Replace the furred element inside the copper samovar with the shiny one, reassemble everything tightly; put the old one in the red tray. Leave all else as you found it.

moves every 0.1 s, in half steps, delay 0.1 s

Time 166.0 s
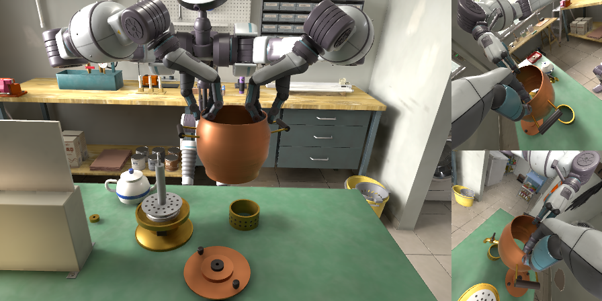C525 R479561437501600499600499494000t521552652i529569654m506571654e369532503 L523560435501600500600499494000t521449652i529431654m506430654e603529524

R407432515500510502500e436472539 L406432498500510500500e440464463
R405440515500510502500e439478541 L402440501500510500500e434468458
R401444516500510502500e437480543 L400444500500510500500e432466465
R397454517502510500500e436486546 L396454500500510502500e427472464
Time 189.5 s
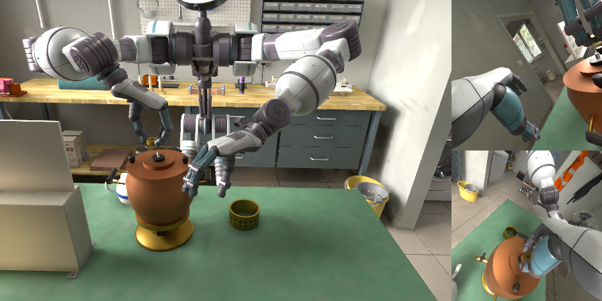C525 R448583442500600500600500494021t521538653i530578654m505579654e342540519 L488598404465587464560550562100t521502653i529382655m506382655e594524517

R513514493500496498500
hold
hold
hold
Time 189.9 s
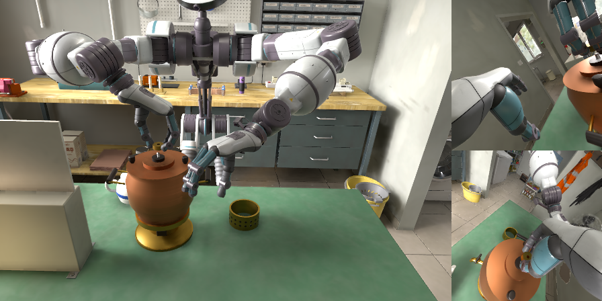C525 R451585441500600500600500497021t521538653i530578654m505579654e346542516 L488597404465587464560550562100t521502653i529382655m506382655e594524517

R498504500498500498500 L500500500
R496508501
R494510501498500498500
R498508500
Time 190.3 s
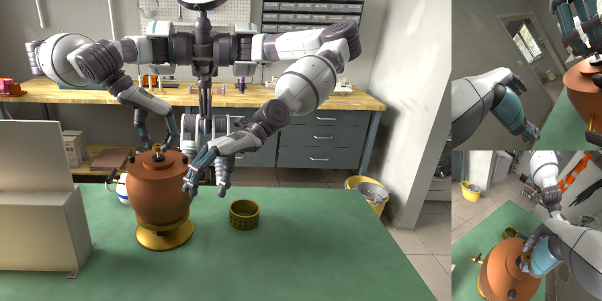C525 R450586441501600499600499496021t521538653i530578654m505579654e345542517 L488598404465587464560550562100t521502653i529382655m506382655e594524517

R500508500
R502510500
R502510500
R500510500
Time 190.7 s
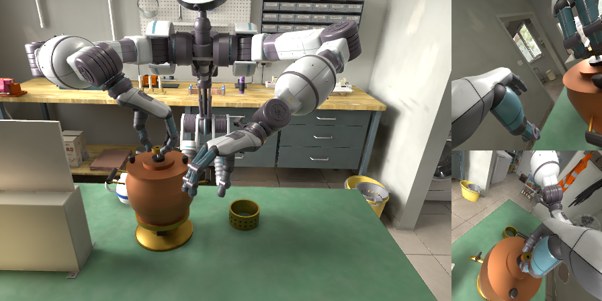C525 R450588440502600499600498496020t521538653i530578654m505579654e345543517 L488597404465587464560550562100t521502653i529382655m506382655e594524517

hold
hold
hold
R500504500
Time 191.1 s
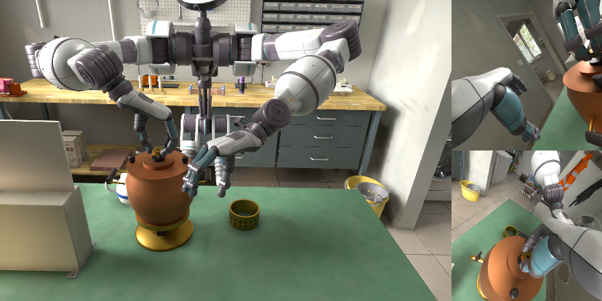C525 R450589440502600499600498497020t521538653i530578654m505579654e345544517 L488597404465587464560550562100t521502653i529382655m506382655e594524517

R500506500500504498500
R500506500502520498500
R500502500502540498500e474482522
R500502500500558500500
